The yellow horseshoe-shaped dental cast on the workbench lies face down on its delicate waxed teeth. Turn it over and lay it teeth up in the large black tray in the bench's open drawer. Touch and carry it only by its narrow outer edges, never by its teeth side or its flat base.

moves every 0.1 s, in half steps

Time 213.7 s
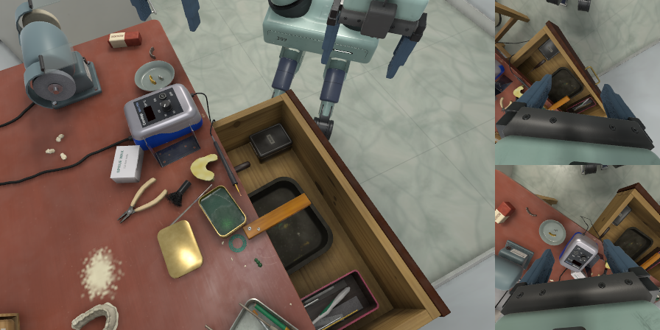C564 R460589369500600500594500466094e481553438 L542589337500600500594500466094e581555395

R500500500500500500477
R507506480497504503500
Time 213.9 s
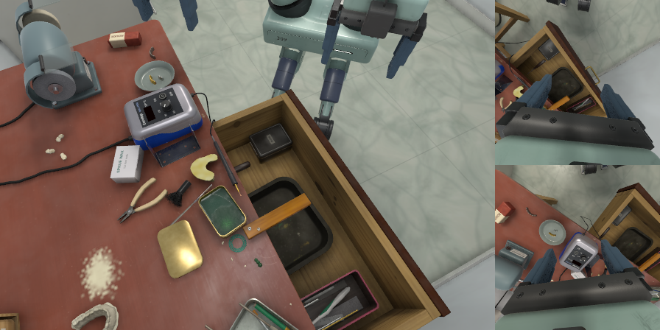C564 R460589369500600500594500466072e481553438 L542589337500600500594500466094e581555395

R519518450492510507500
R534530414485518512500
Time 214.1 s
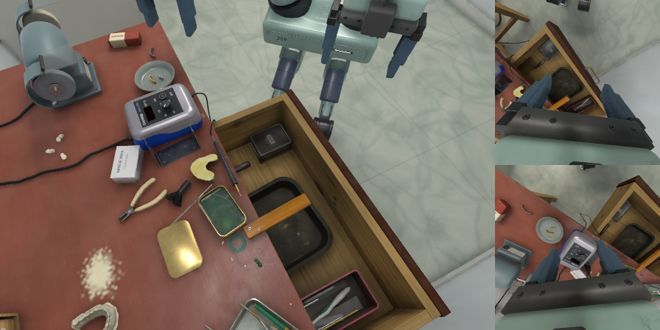C564 R461590366498600498593501464071e482554436 L542588337500600500594500466094e581555395

R542538390479524517500
R542542381474530521500
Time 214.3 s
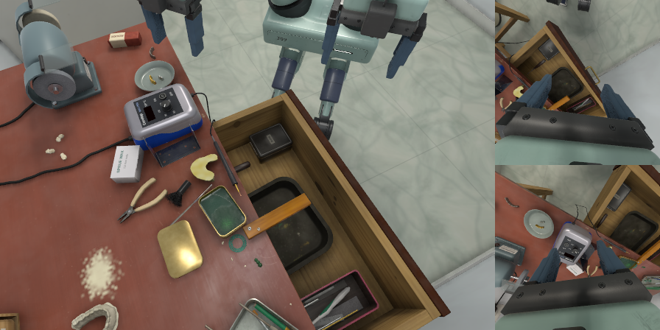C564 R464593358494600493591503458071e484555432 L542589337500600500594500466094e581555395

R542544381472532523500
R539544384472532523500
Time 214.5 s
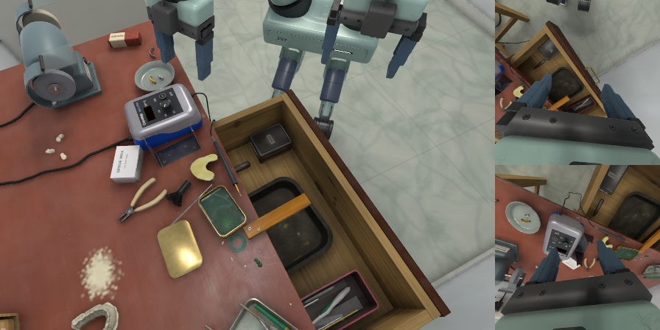C564 R468598345484598485585506447071e487558427 L542589337500600500594500466094e581555395

R536546388471532524500
R531548390471532524500
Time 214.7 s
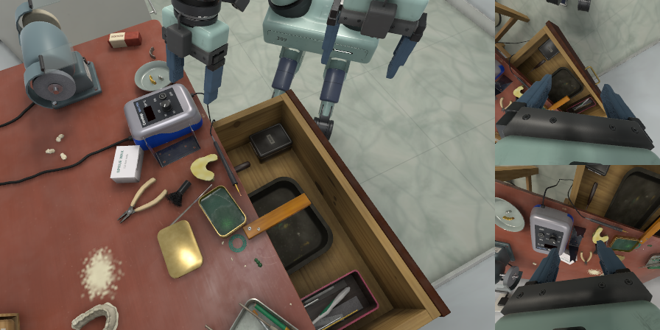C564 R471602335476595479579507439071e491561422 L542589337500600500594500466094e581555395

R528552395471532524500
R522558402472532523500
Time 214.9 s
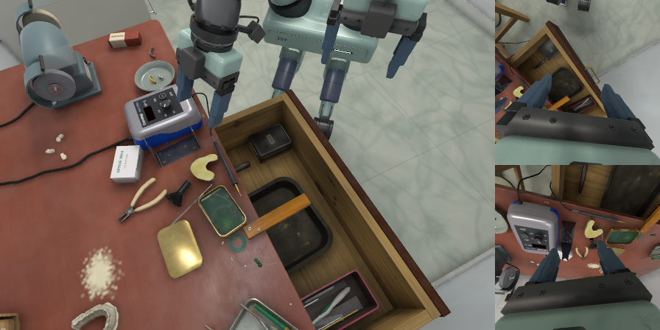C564 R474606326467591474572507431071e496565417 L542589337500600500594500466094e581555395

R517564410474530523500
R508566424479524517500
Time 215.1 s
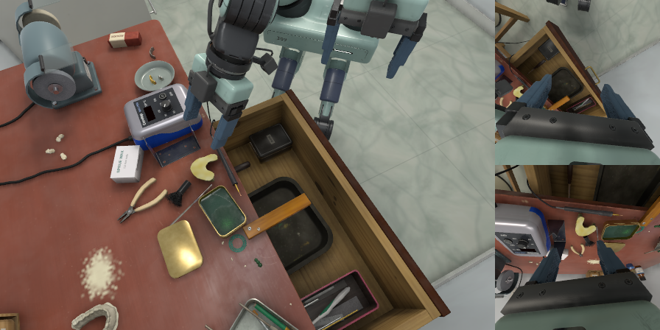C564 R475611321461588472567506426071e501570411 L542589337500600500594500466094e581555395

R499566442483516513500
R495550465
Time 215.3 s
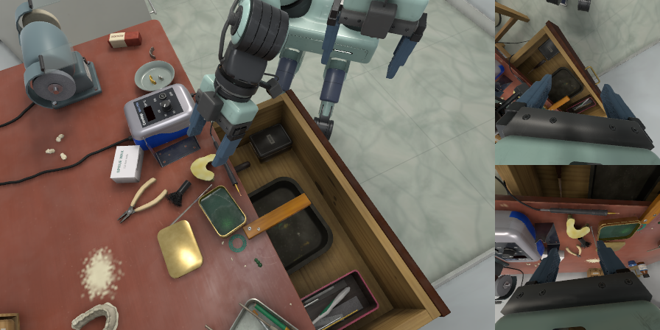C564 R475618314455584470562505421071e504576407 L542589337500600500594500466094e581555395

R494530483
hold
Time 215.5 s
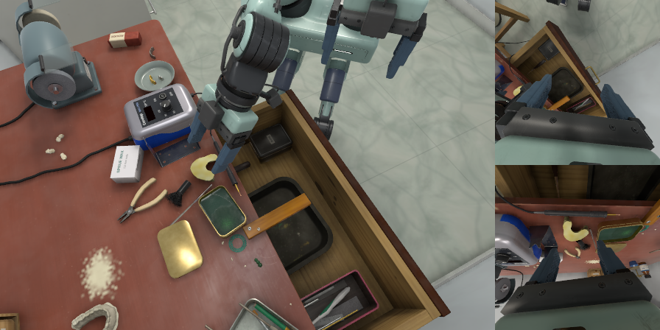C564 R475620313454583469561505421071e504578406 L542589337500600500594500466094e581555395

hold
hold
R500504500
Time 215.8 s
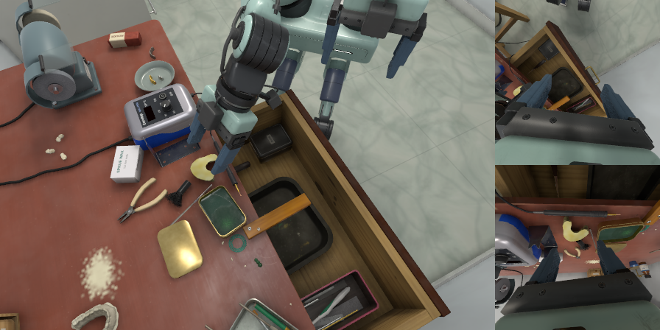C564 R475620313454583469561505421071e504578406 L542589337500600500594500466094e581555395

R495520498
R489538494
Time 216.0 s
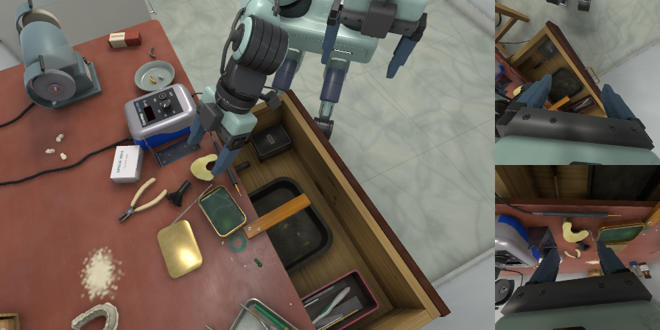C564 R474622313454583469561504421071e504578406 L542589337500600500594500466094e581555395

R486552490500502500500
R486556490
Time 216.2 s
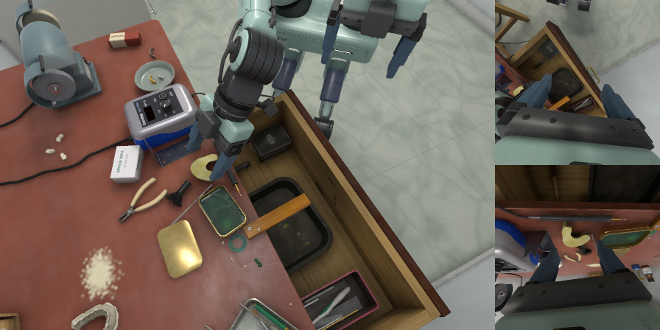C564 R473625312454583469561505421071e503580405 L542589337500600500594500466094e581555395

R488550492
R487538494
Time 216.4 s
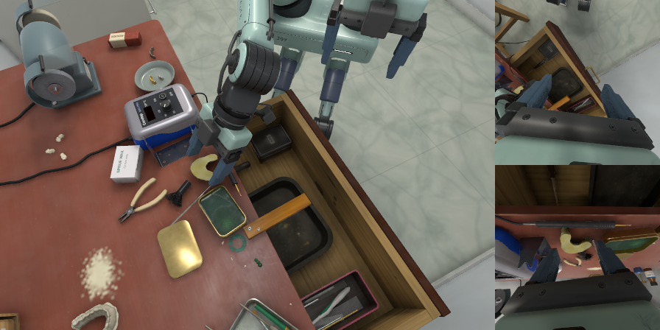C564 R472631311453583469560505420071e503582404 L542589337500600500594500466094e581555395

R492524497
hold
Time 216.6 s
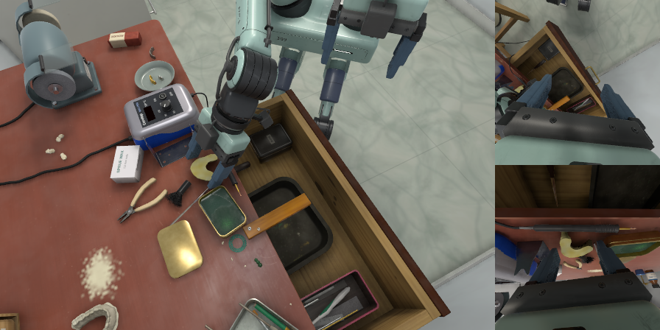C564 R471633311453583469560505420071e502583404 L541589337500600500594500466094e581555395

hold
R500500500500500500497
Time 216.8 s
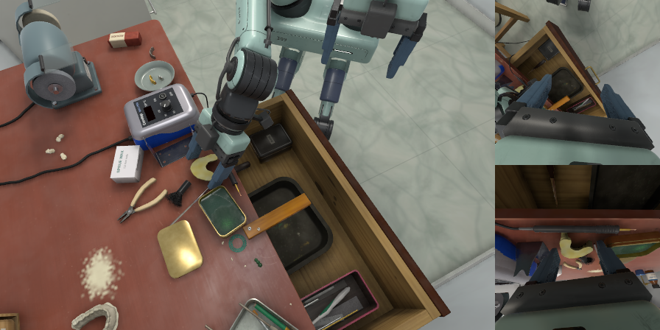C564 R471633311453583469560505420071e502583404 L542589337500600500594500466094e581555395

hold
R500500500500500500497
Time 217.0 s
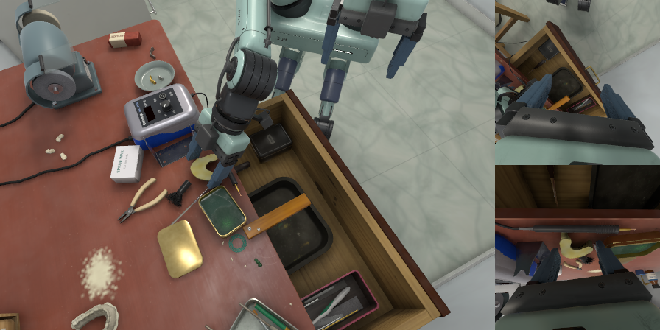C564 R471633311453583469560505420065e502583404 L542589337500600500594500466094e581555395

hold
R500500500500500500497
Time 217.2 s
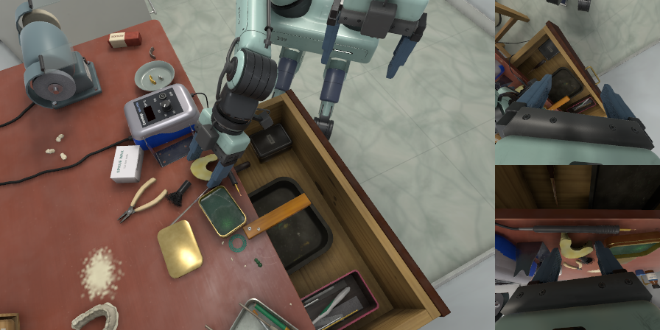C564 R471633311453583469560505420065e502583404 L542589337500600500594500466094e581555395

hold
R500500500500500500497
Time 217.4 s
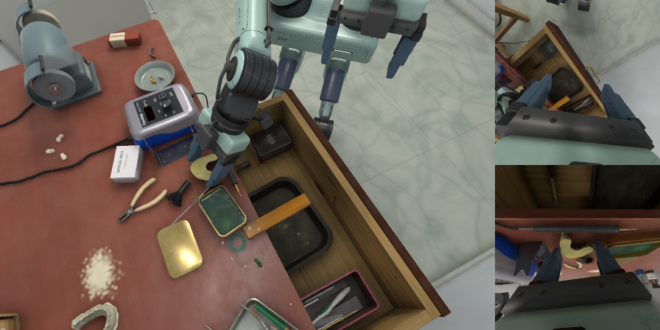C564 R471633311453583469560505420059e502583404 L542589337500600500594500466094e581555395

hold
R500500500500500500497
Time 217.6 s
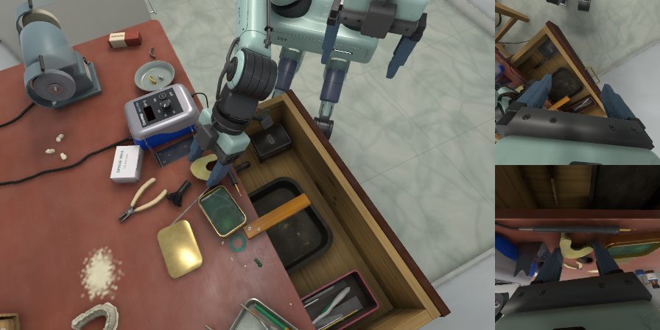C564 R471633311453583469560505420059e502583404 L542589337500600500594500466094e581555395

hold
R500500500500500500497
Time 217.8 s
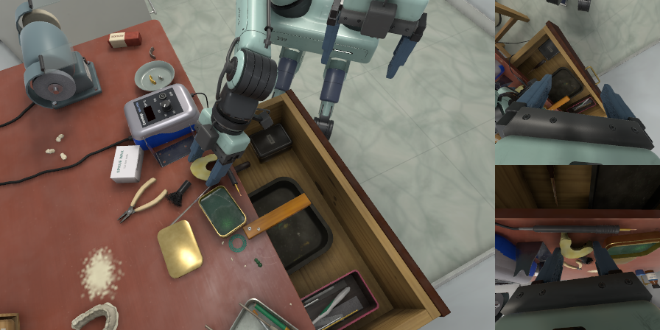C564 R471633311453583469560505420057e502583404 L542589337500600500594500466094e581555395

R500500500
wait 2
R503478501 L493504494497502510487
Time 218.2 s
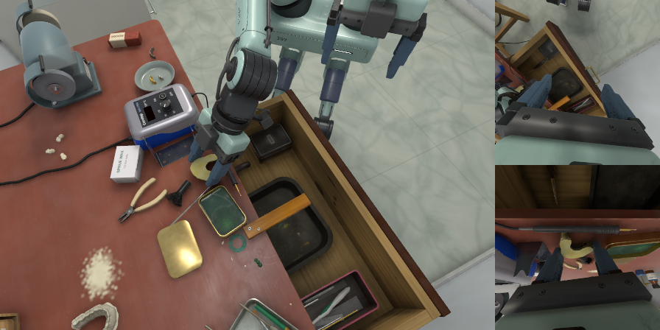C564 R471633311453583469560505420057e502583404 L542589337500600500594500466094e581555395

R506456504499500498500 L485510489496504519500
R511440506496500491500 L478514483494508528500
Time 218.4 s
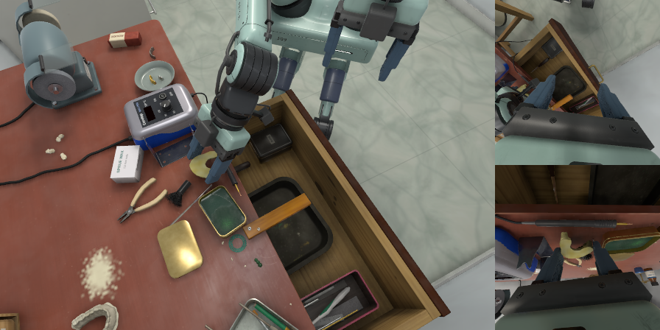C564 R472628311454583469560504420057e503583404 L540590336494600499594505465081e583555395

R515440507494500479500 L475516480492510535500
R515448507492502469500 L471516479490512540500
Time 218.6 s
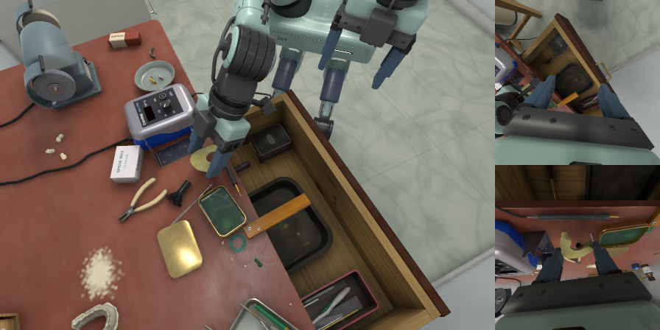C564 R473623312460585468560498420057e502580405 L538591334483599497591514462081e587554396

R515456507490504463500 L470516477489512543500
R518464508492502462500 L471514479489512543500
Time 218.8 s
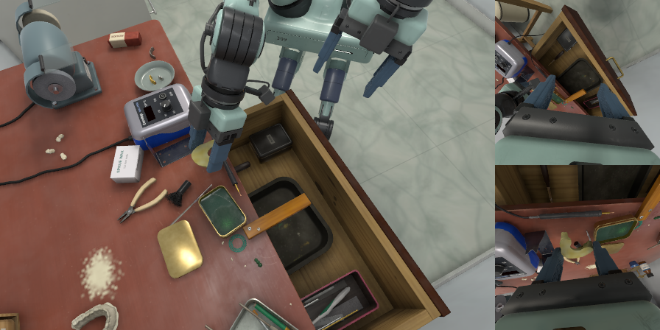C564 R474621312466588466559492420057e500579406 L536592333474596495588522459081e591552397

R517468506490502463500 L471512481489512543500
R517472506491502460500 L472510483489512543500
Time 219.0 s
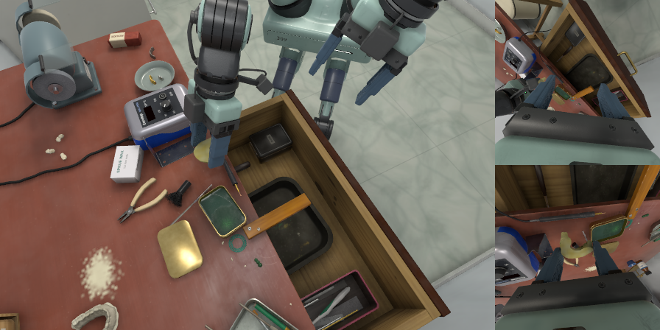C564 R476617313479590463557481420057e498577408 L532594331459591493582534454081e595551398

R515474507491504460500 L472510483489512543500
R515476507491502460500 L472510483489510543500
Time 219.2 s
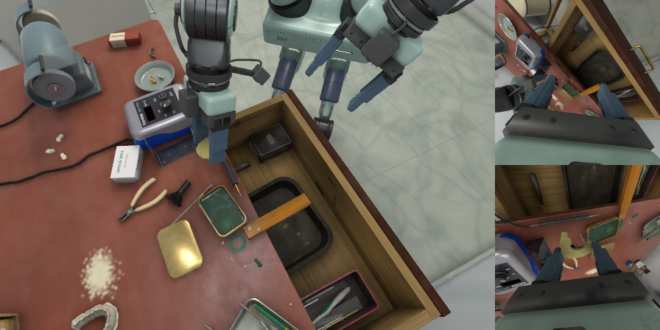C564 R477615314489591461553472420057e495577409 L530595329447584492575542450081e599551398

R515478507490502461500 L474508482489510543500
R517480506490502461500 L475506484489512543500
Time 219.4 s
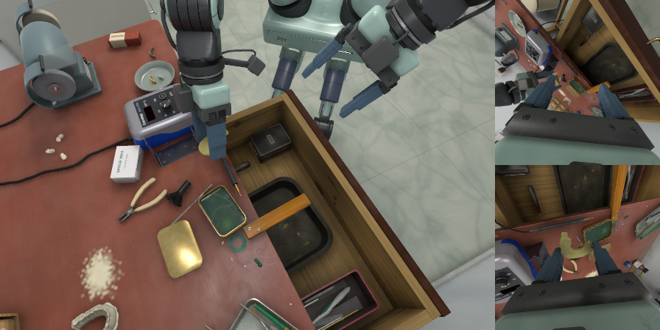C564 R479613314499591458549464421057e492575411 L528595328437577491568550446081e602551398

R517480506490504461500 L475506484489512543500
R517480506492504462500 L475506486490512542500
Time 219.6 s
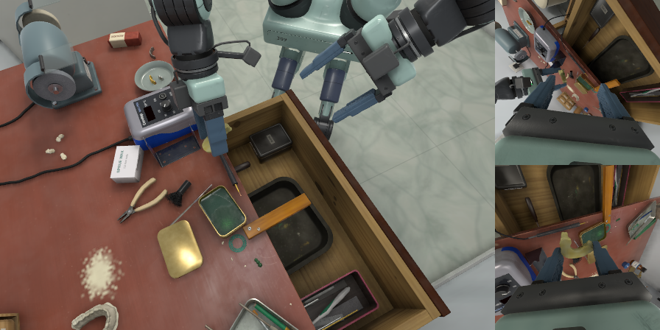C564 R480611315509589455544456421057e489574413 L525596327427568491559556442081e604552398

R515480507492502462500 L475506486490512542500
R515480507491502460500 L475506486489512543500
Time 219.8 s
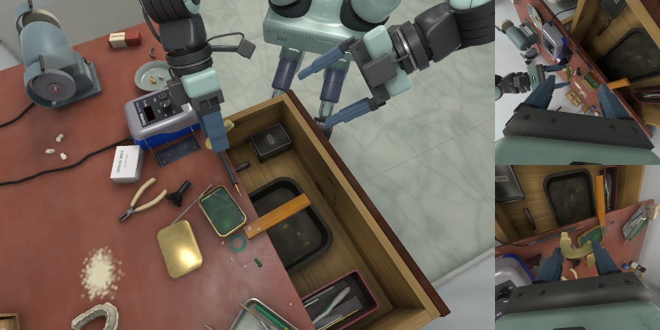C564 R481610315516587454539451422057e486573414 L524596326421560492552560439081e606553396

R515480507490502461500 L476504488489512543500
R515482507490502461500 L476504488489512543500
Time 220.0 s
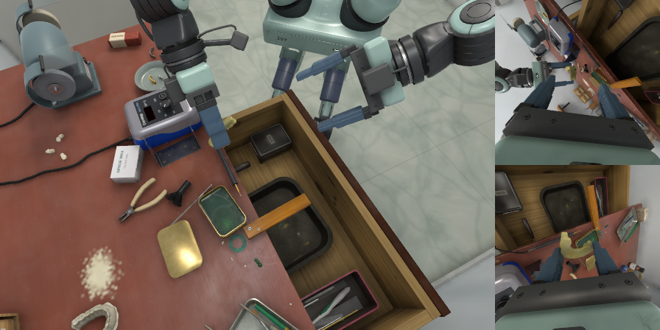C564 R483608316528582450531443424057e483572417 L521597324412547494539565435081e607555394

R515480507490502461500 L476502488489512545500
R516482509491502460500 L476502488489512545500
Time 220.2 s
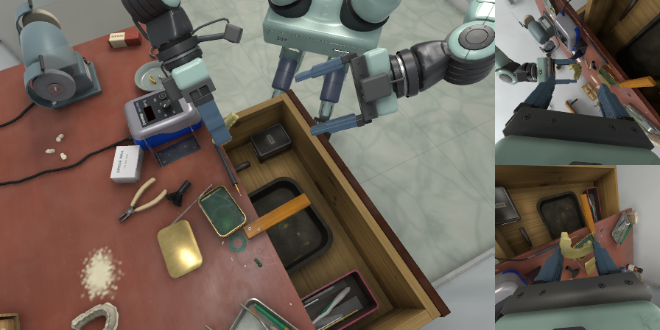C564 R484606316537577448524438425057e479571419 L519597323406535496528567431081e609558391

R514480510491504460500 L477500490489510543500
R514482510491504460500 L477500491489510543500
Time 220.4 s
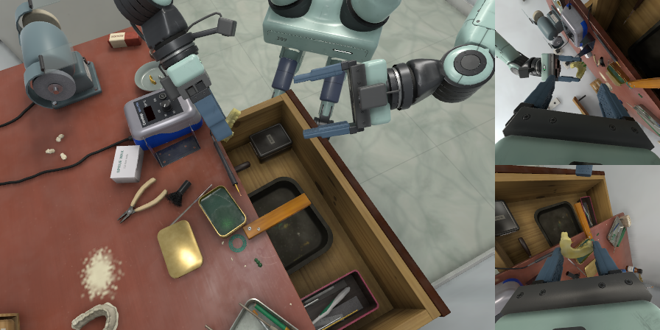C564 R485605317545571445515434427057e476571421 L517597323403523498517568428081e610563387

R514482510490502461500 L477500491489512543500
R514482510490502463500 L477500491489512543500
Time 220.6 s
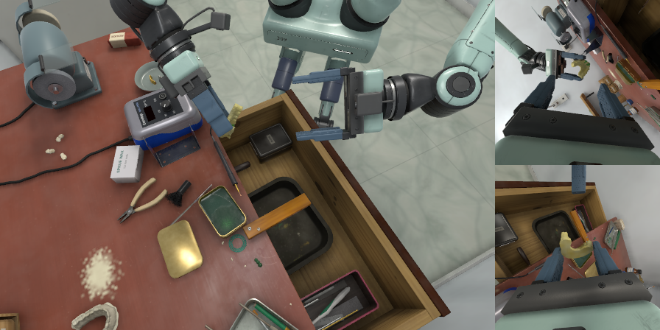C564 R487603318552563443507430429057e473571424 L515597322400510501506567426081e611568383

R514482510490502463500e461508528 L476500492490512542500
R515480511490502463500 L474498495490512542500
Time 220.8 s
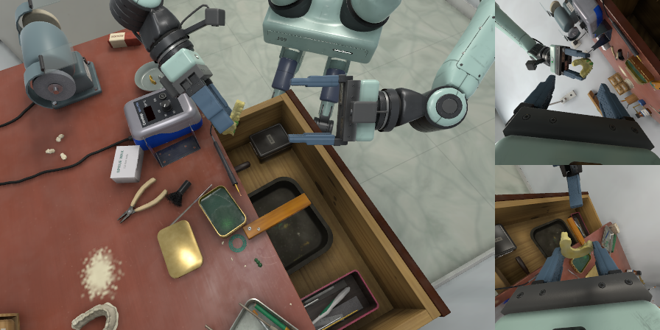C564 R488602319558556441499428431057e470571426 L513597321400498504495565424081e611574379

R515480511490502463500 L474498495490512542500
R515480511492502467500 L475498497490510540500
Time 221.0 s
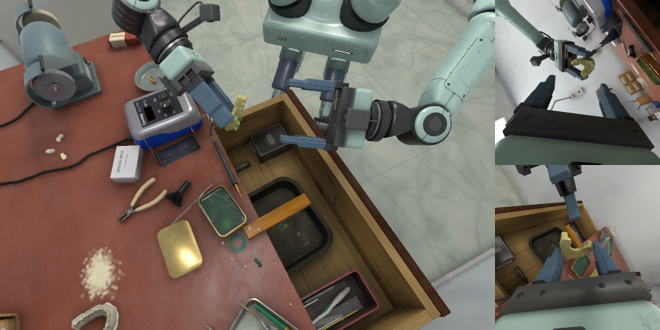C564 R489600320562549439492427432057e467572429 L511597321401488507487562423081e610581376

R515482511493502471500 L475498497492508535500
R512484510494502474500 L470496501493506526500
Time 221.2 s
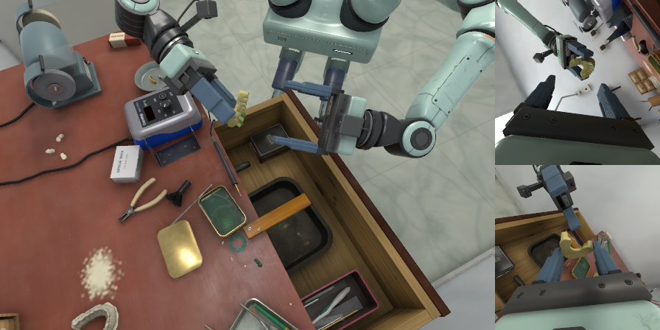C564 R490599320566542438485426434057e465572431 L509597321403478510478558422081e608587373

R510486509496502478500 L465496503496504519500
R505492507 L474498504
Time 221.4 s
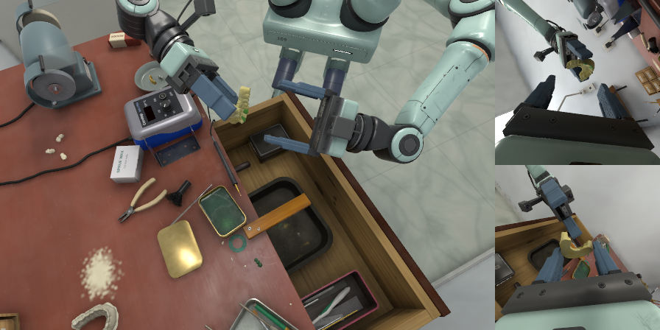C564 R491597321569535437478427436057e463572432 L506596321405471513473555421081e605591371

L485500501
hold
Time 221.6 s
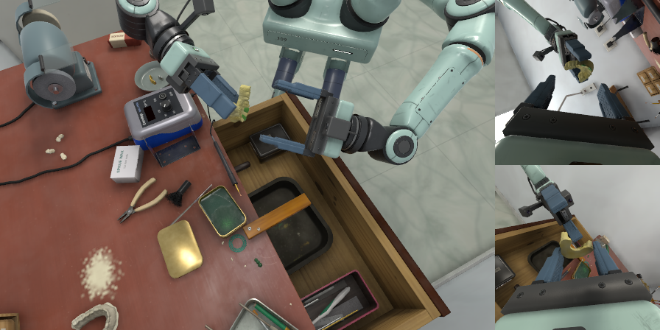C564 R492597322569534436477427436057e463572433 L505596321405470513472555421081e604592371

hold
R500500500
hold
L491498504498502501500
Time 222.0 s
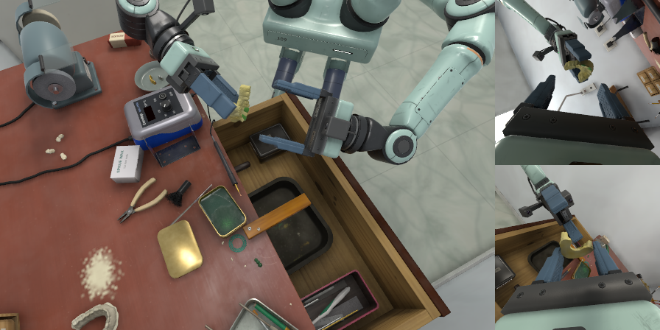C564 R492597322569534436477427436057e463572433 L504596321405470513472555421081e604592371

L471496509
L454494513
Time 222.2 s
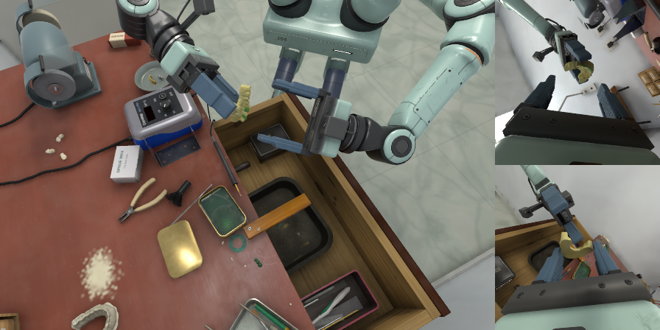C564 R492597322569535436477427436057e463572433 L503596322406470513471554421081e603593370

L446492514
L449492513
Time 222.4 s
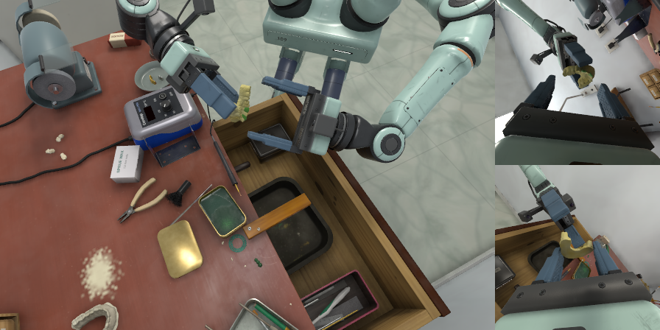C564 R492597322569535436477427436057e463572433 L500596322406470514471554421081e600593370

L457494510
L469496508
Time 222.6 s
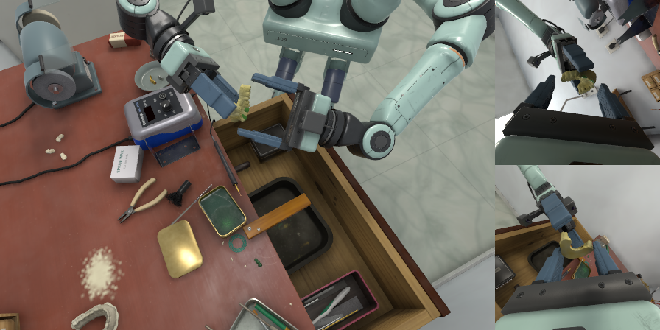C564 R492597322569535436477427436057e463572433 L494595324406470514471554421081e598593370

hold
hold
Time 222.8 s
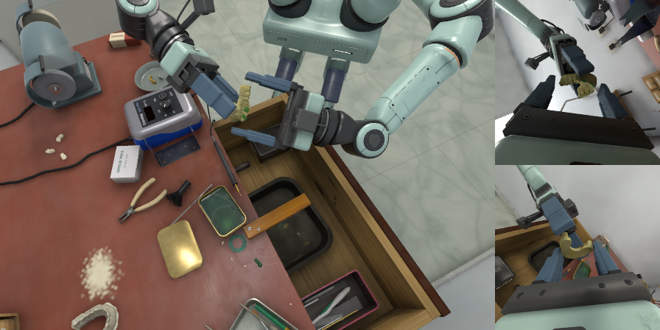C564 R492597322569535436477427436057e463572433 L492594324406470514471554421081e597593370

hold
L500500500500500500497
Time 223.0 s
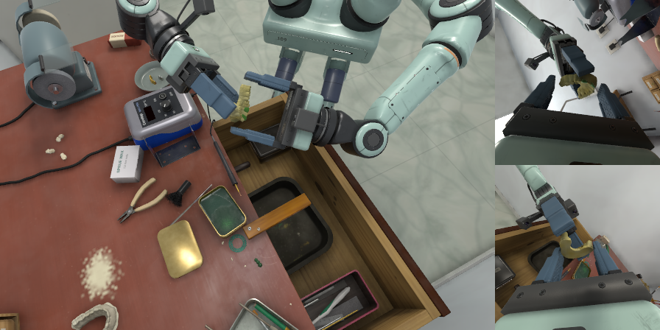C564 R492597322569535436477427436057e463572433 L492594324406470514471554421081e596593370

hold
hold
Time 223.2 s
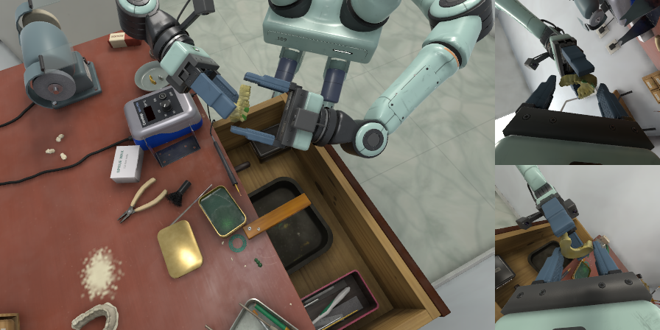C564 R492597322569535436477427436057e463572433 L492594324406470514471554421078e596593370

L500500500500500500497
hold
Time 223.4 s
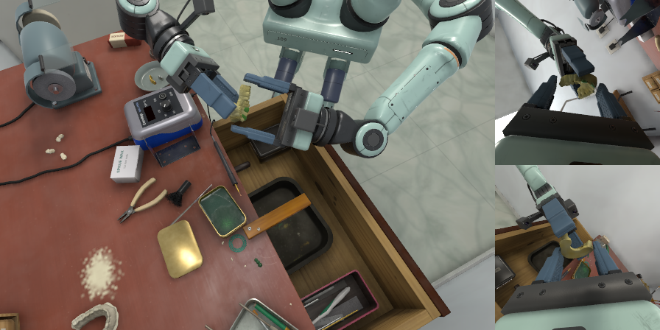C564 R492597322569535436477427436057e463572433 L492594324406470514471554421075e596593370

L500500500500500500497
hold
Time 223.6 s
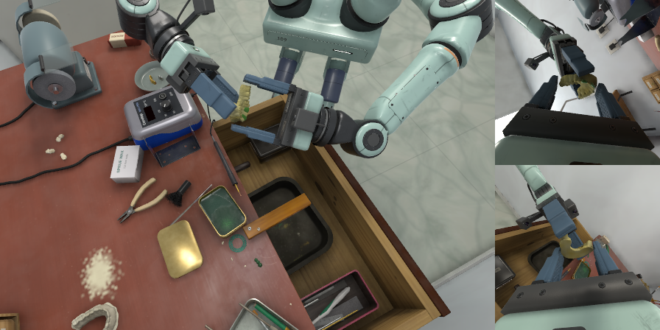C564 R492597322569535436477427436057e463572433 L492594324406470514471554421072e596593370

L500500500500500500497
hold
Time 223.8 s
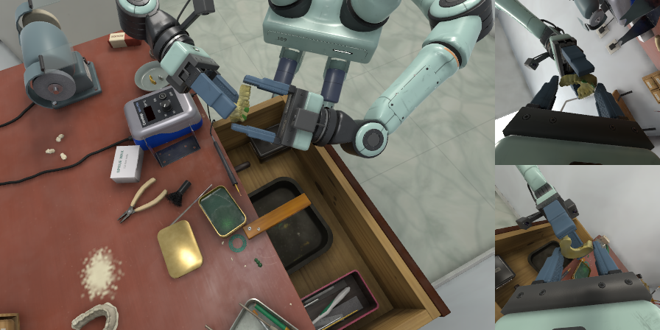C564 R492597322569535436477427436057e463572433 L492594324406470514471554421069e596593370

L500500500500500500497
hold
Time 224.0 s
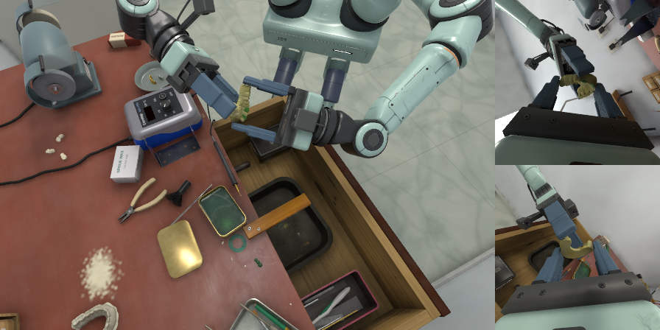C564 R492597322569535436477427436057e463572433 L492594324406470514471554421067e596593370

L500500500500500500497
hold
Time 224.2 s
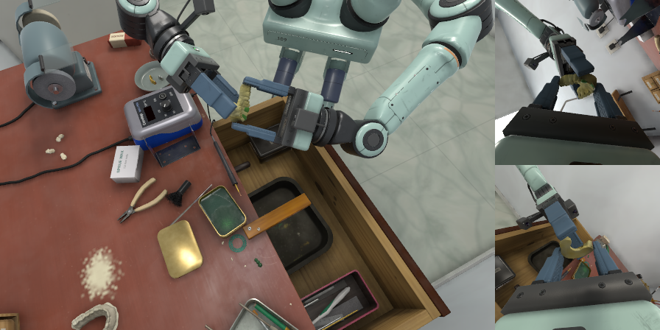C564 R492597322569535437477427436057e463572433 L492594324406470513471554421065e596593370

hold
hold
hold
R500500500500500500514
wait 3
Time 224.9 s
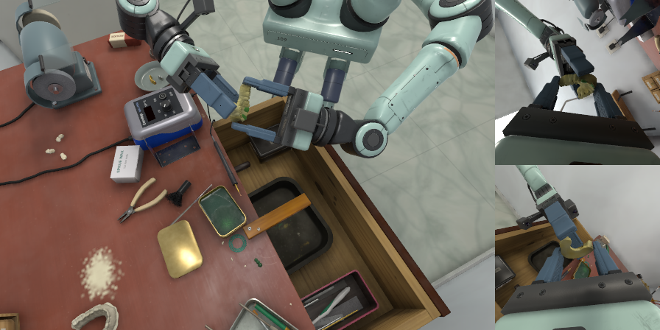C564 R492597322569535437477427436065e463572433 L492594324406470513471554421065e596593370

hold
hold
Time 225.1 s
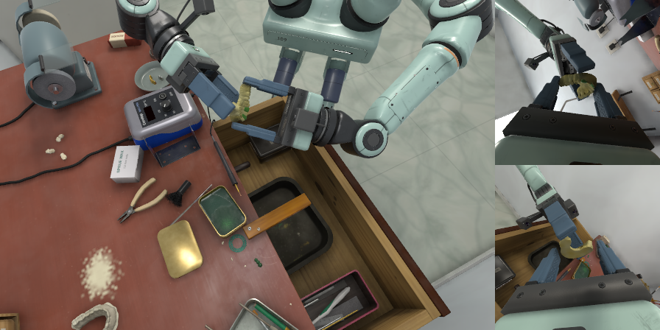C564 R492597322569535437477427436071e463572433 L492594324406470514471554421065e596593370

R488498507 L507502497
R467494519 L517508494502496495500
